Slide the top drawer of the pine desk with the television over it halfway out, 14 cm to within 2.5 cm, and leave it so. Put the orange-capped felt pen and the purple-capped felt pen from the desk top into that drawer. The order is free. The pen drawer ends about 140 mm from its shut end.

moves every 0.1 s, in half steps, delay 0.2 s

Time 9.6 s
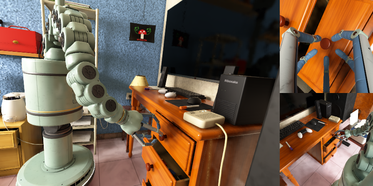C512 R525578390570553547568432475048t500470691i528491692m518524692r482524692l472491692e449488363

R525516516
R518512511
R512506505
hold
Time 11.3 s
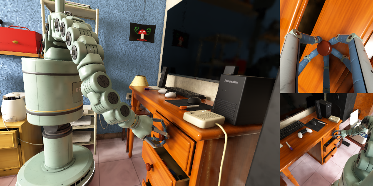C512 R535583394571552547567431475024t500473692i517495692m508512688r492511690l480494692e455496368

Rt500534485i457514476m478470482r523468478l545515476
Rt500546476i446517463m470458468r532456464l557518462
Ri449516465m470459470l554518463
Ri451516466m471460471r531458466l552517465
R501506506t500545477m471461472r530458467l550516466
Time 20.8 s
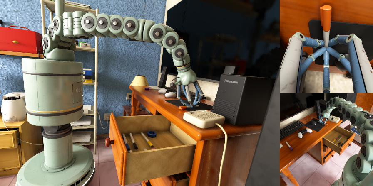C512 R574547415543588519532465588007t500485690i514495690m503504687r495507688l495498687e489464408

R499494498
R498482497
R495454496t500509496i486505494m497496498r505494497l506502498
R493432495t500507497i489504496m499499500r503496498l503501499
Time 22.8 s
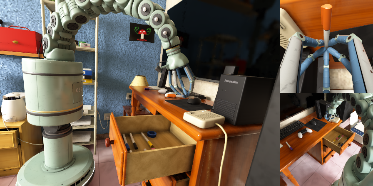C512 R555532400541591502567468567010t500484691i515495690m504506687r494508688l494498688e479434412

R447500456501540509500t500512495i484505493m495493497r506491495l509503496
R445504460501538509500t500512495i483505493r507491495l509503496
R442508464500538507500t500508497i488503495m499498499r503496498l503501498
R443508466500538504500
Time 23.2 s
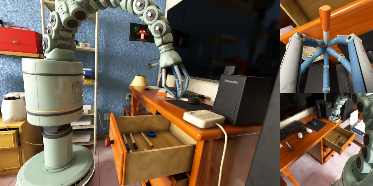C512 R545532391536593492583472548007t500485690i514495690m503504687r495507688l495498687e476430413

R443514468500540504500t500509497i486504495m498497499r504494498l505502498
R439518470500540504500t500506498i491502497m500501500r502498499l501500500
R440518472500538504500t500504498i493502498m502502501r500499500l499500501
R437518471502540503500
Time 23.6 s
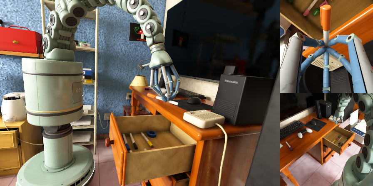C512 R530535383529594483595474519009t500484691i515495690m504505687r494508689l495498687e471427416

R442518471501540502500
R445520472501538502500
R452530477502538503500
R465538479502540503500
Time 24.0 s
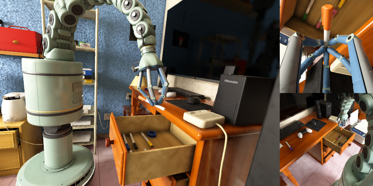C512 R519538377523594477597475494011t500483691i515495691m505507688r494508689l494498688e469427416

R484548484501540502500
R497558486500538500500
R502564487498536501500
R505566488499532498500
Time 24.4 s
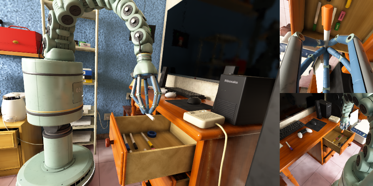C512 R512547372514595473591477466011t500483691i515495691m505507688r494508689l494498688e470433416

R504572486496524498500t500506499i492502497m499499500r502498499l501500500
R503578485494516497500i492502497
R504582484491508496500t500508498i490503496m498498499r503496498l503501499
R503584485490502494500t500509496i488503495m497496498r504494497l505502497
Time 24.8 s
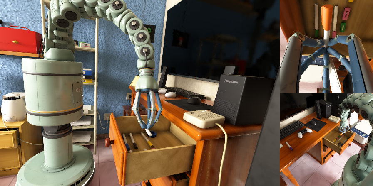C512 R512562369508594468582476449011t500483691i515495691m505507688r494508689l494498688e473448412

R502584483488500495500t500510496i486504494m496495497r505493496l506502497
R502582483488500495500t500511496i484504494m496494497r506492496l508502497
R502574487490500494500t500512495i482505493m495493496r507490495l509503496
R501560490493498495500i482505493
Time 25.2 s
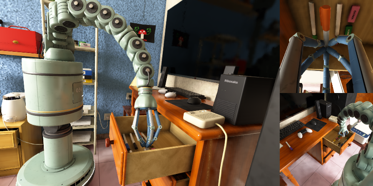C512 R513579365509591461581470449008t500484691i514495690m504505687r495507688l495498687e474464408

R499546494494498497500i482505493
R498534497495500499500i482505493
R500520500t500507497i488503496m499499500r503496498l503501499
R500512500i488503495
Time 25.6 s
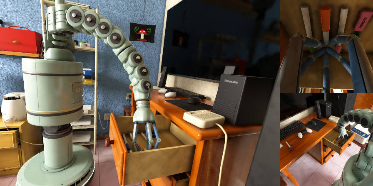C512 R514591363512589456580465451007t500485691i514495691m503504687r495507688l495499687e474478405

Ri488503495m499498499
Rt500508497i488503495
hold
hold
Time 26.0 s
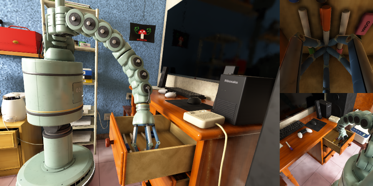C512 R514593363512588455580464451008t500484691i514495691m504505687r494508689l495498688e474481404

Rt500504498i494502498m499499499r502498499l502501499
Rt500499500i499500500m500500501r500500501l501500500
R500498500i501500500m501501500r499501500l499500500
R500494500t500499500i501500500m501501500l498499500
R501492502t500499499i501500499m501502499r499501499l497499500
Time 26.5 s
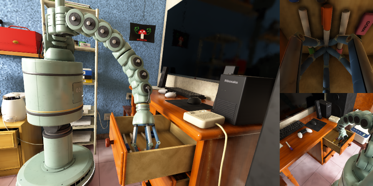C512 R514593363512588455580464451012t500482691i516495691m504506688r493509690l495498688e474481404

R499490503t500498499i502499499m502502500r499502499l497499500
R498484504t500491500i508497500m507510502r494509501l487496502
R499472505t500486500i513496500m511515503r491513502l482494502
R497448511t500491501i509497501m510513503l484495503
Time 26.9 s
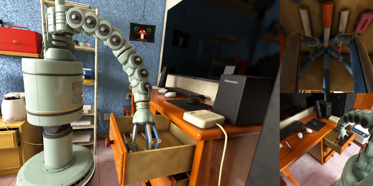C512 R513591363512588455580464451017t500480690i518494691m506508687r492511688l491497688e474480405

R497426515t500498501m506508502r495507502l491497502
R497410518498500501500l496499501
R496406521t500501500l498499500
R498404524498498501500m501501500
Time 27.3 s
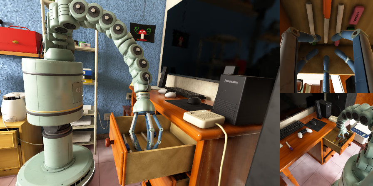C512 R513579366513588455580464452046t500469692i529491692m517523691r483523691l473491691e474469411

R494408526499494503500
R491414537498486504500
R488420544494478506500
R486430552492470507500
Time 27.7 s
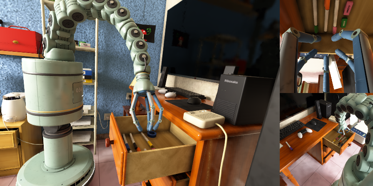C512 R512559371515588454582463455047t500470691i529491692m518524691r483524692l472491691e475450424

R483440556491466508500
R493450564491464508500
R500460572491464508500
R508468578492462507500
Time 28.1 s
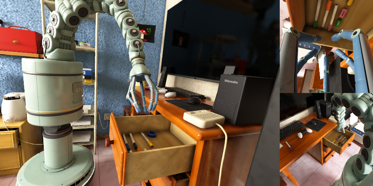C512 R509545382522586454591464477048t500470691i529491692m518524691r482524692l472491691e471436438

R509476580492464507500
R513478583492464507500
R514478584492464507500
R513478583492464507500
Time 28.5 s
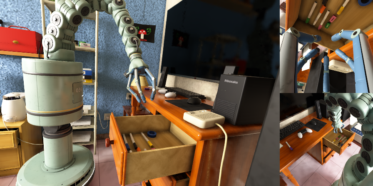C512 R511538399531584455594467505048t500470691i529491692m518524691r482524692l472491691e465430453

R512480581492462507500
R513480583491462505500
R514480584491462505500
R514486584492462507500
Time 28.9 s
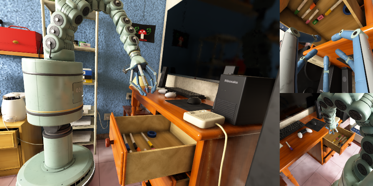C512 R515533419540582460589473536048t500470691i529491692m518524691r482524692l472491691e458426468

R513492583492464507500
R514498584492464507500
R514500584491462505500
R514500584493462504500
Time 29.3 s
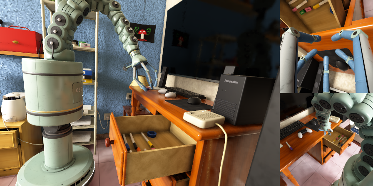C512 R517531435546582466579479557048t500470691i529491692m518524691r482524692l472491691e454424476

R514500584492462507500
R514500584492462507500
R516500585494462506500
R515498586493462504500
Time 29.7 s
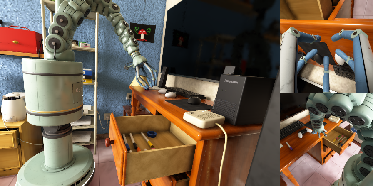C512 R521531456552582475558488580048t500470691i529491692m518524691r482524692l472491691e451424485

R515500583491462505500
R514500584492462507500
R514500584492462507500
R515500586493462504500
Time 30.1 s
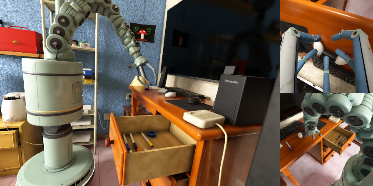C512 R524531472554582483537494593048t500470691i529491692m518524691r482524692l472491691e450423488

R516500585493462504500
R514500582492462507500
R515498583492462507500e531496494
R516500585493462504500e530502497
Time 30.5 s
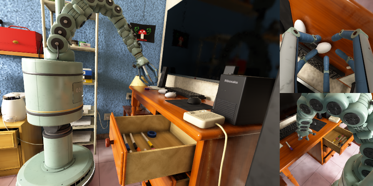C512 R527531491554584493511501599048t500470691i529491692m518524691r482524692l472491691e453423490

R513506580493462504500
R515506579493462504500
R515508570491464505500
R513508564493466504500
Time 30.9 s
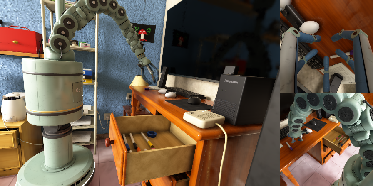C512 R530531509551586503483507598048t500470691i529491692m518524691r482524692l472491691e459423490

R511510556495470503500
R509506541496478500500
R504504528497486499500
R502500512500492500500
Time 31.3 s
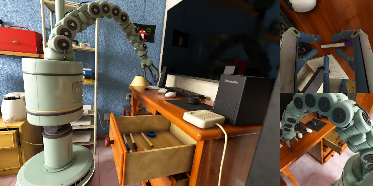C512 R532534522546588509461511591048t500470691i529491692m518524691r482524692l472491691e464428491

hold
hold
R500500500
R501502502
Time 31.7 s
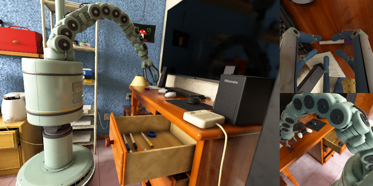C512 R532534524545588511456511589048t500470691i529491692m518524691r482524692l472491691e465429492

R506508506
R510518513
R515532519499502498500
R520542523
R520540519
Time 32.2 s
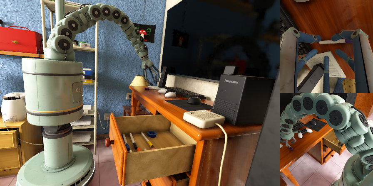C512 R534535526546588511456511589048t500470691i529491692m518524691r482524692l472491691e466431494

R518532511
R510524506500500500500
R506514503
R504506500
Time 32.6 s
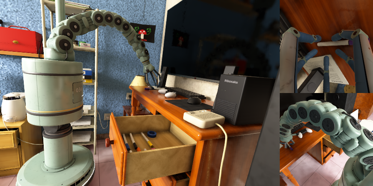C512 R537544529546588510457512590048t500470691i529491692m518524691r482524692l472491691e468440499

hold
hold
R500506500t500503500i497501500m499498500r502497500l502501500
R497510499t500509500i492503500m496494500r505493500l507502500
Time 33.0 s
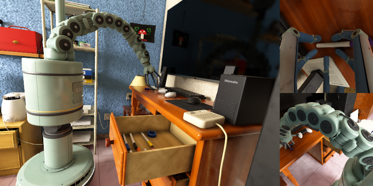C512 R538545530546588510457512590048t500470691i529491692m518524691r482524692l472491691e469442500

R495510499t500512500i489504500m493491500r507490500l511503500
R493508500t500512500i490503501m494491501r507490500l511504501
R493506500t500505500i496501501m494492501r503495500l509503501
R495506499t500504500i501500500m501501500r503496500l505502500
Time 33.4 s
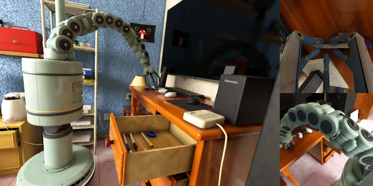C512 R538547530546588510457512590027t500481692i518494691m512517691r488516692l480494691e469442500

R495506499t500503499i495502498m498497498r503496498l504501498
Rt500507497i489504495m494492495r506491495l508503495
R496506498t500511495i482506493m489485493r509487493l514505493
Rt500510495i481506492m488484492r509488493l514504493
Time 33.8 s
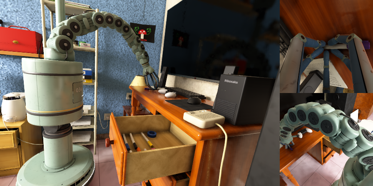C512 R537547530546588511457512590013t500488690i515495691m510514691r494508689l490497690e468442500

Rt500507497m489485493r507491495l511504495
R499502498t500497501i493502498m496494498r500499500l500500501
R496494498t500494502i496501499m498497499r498502502l496499502
R496482498
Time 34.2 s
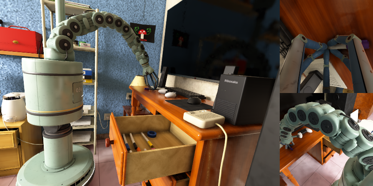C512 R536547530546588511457512590007t500493688i514496690m509513690r496505688l493498688e468442500

R495454499t500501500i492503497m495494497r501499499l502501499
R493432500t500507498i485505494m491487495r506492496l510503496
R493432500t500510496i481506492m488484492r508489494l514504494
R495452499
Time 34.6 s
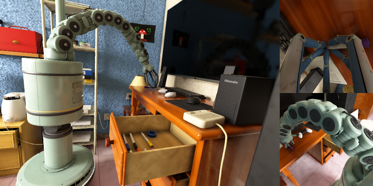C512 R535541529546588510457512590011t500490689i515495691m510514691r495506689l491497689e467439499

R497474499t500498501i492502497m496494498r500501500l500500499
R498490501t500494502i496501498m498497499r498503501l496499501
Rt500495502
Rt500499500i492502497m495494497r501499500l501500499
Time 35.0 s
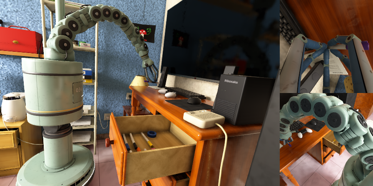C512 R534532529546588510457512590008t500492689i514495691m510513691r496505688l491497689e465431496

Rt500507497i485505494m491487494r506492496l510503496
R501500497t500510496i481506492m488484492r508489494l514505494
R497500486500504500500r506491495l512504495
R494500469501508502500t500502500i486504495m492489495r503496498l506502498
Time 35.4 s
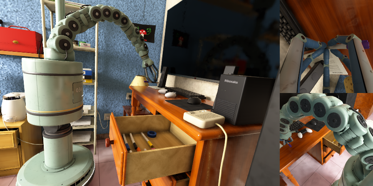C512 R534532529546588510457512590007t500492688i514495691m509513691r497504688l492497688e465431497

R486500443501516502500t500495502i496501499m498497499r497503502l496499502
R480502417501524502500t500495502l496499501
R477500400502528503500
R476498394504530502500t500503498i488504495m493490495r503496498l506502497e493474444
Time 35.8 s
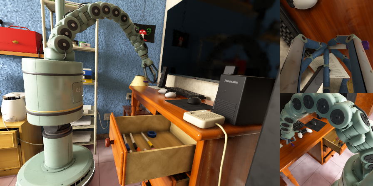C512 R532533520546588507465511593010t500490689i515495691m510514691r496506688l490497689e464428493

R477498391502530503500t500510496i481506492m489484492r508489494l514504494
R475500392502530503500i481506492
R475500392502532503500
R477500391502532503500t500497501i493502497m496494497r500501500l500500501
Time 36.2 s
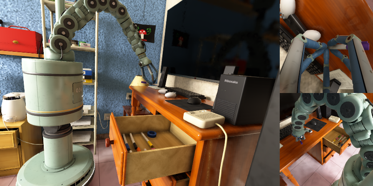C512 R527532497546589499485509599006t500493688i514495691m509513690r497504688l492497688e462422483

R477498391500530504500t500494502i496501499m498497499r498503502l496499502
R477498391502530503500
R475500392502532503500t500499500i492502497m495494498r500499500l501500499
R475506392500532504500t500507497i485505493m491487494r505493496l510503495
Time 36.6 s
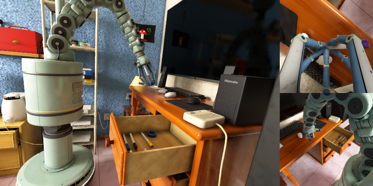C512 R522532473543590491508507599011t500489689i515495691m510514691r496506689l489496689e460418473

R479508395502530503500t500510496i481506492m488484492r508489494l514504494
R481510394501530502500
R478512393501532502500t500502500i487504495m492489495r503496498l506502498
R476516394501532502500t500494503i496501499m498497499r497504502l496499502
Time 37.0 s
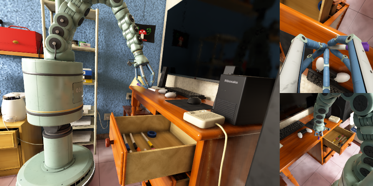C512 R517533450538591483530505595006t500494688i514495691m509513691r497504688l492497688e460417462

R475518392502530503500t500495502r498503502
R478518393500530504500r498503501
R479520395499530503500t500504498i489504495m493490495r503496497l506502497
R481524398501532502500t500510496i481506492m488484492r508489494l514504494
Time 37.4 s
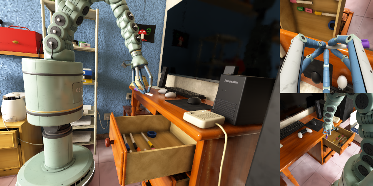C512 R512537427532592477550504586012t500489690i515495691m510514691r495507689l489496690e461418450

R489538407501532502500t500509496l513504494
R500552419501530502500t500502499i487504495m492489495r503496498l506502498
R512566436501528502500t500494502i496501499m498497499r497504502l497499502
R516574447500526500500l497499501
